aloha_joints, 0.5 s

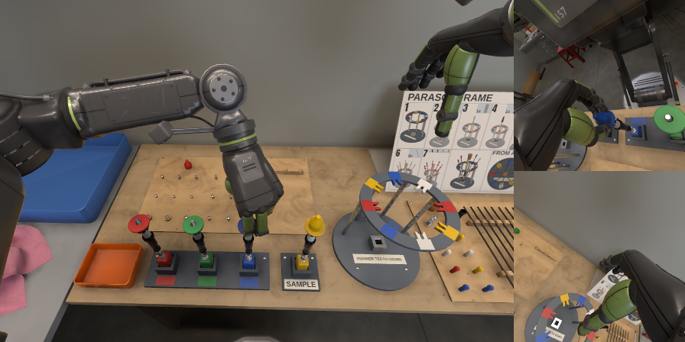R joints 108 63 -70 120 -96 97 -125, 423 -253 412, 0 0 -100, 100 0 0, 96, tips 15 -12 123, 21 106 124, 4 106 125, -13 107 122, -28 104 102. L joints 90 24 -87 101 127 -85 -78, 326 16 236, 0 0 -100, 90 44 0, 17, tips 16 -31 124, 24 -62 125, 6 -63 125, -10 -42 56, -22 -42 51. Torso joints 425. Base. Head 0 49. Camera 102 -1 625, 66 0 -75, 0 -100 0
[1.569, 0.416, -1.521, 1.758, 2.209, -1.478, -1.363, 0.17, 0.016, -0.031, 0.124, 0.024, -0.062, 0.125, 0.006, -0.063, 0.125, -0.010, -0.042, 0.056, -0.022, -0.042, 0.051, 1.879, 1.106, -1.216, 2.101, -1.675, 1.690, -2.179, 1.00, 0.015, -0.012, 0.123, 0.021, 0.106, 0.124, 0.004, 0.106, 0.125, -0.013, 0.107, 0.122, -0.028, 0.104, 0.102, 0.425, 0.000, 0.000, 0.000, -0.001, 0.850]

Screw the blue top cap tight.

[1.576, 0.301, -1.528, 1.667, 2.222, -1.673, -1.621, 0.26, 0.016, -0.026, 0.125, 0.024, -0.067, 0.125, 0.006, -0.067, 0.126, -0.010, -0.041, 0.056, -0.022, -0.042, 0.051, 1.879, 1.105, -1.216, 2.101, -1.675, 1.690, -2.177, 1.00, 0.015, -0.012, 0.123, 0.021, 0.106, 0.124, 0.004, 0.106, 0.125, -0.013, 0.107, 0.122, -0.028, 0.104, 0.102, 0.425, 0.000, 0.000, 0.000, -0.002, 0.849]
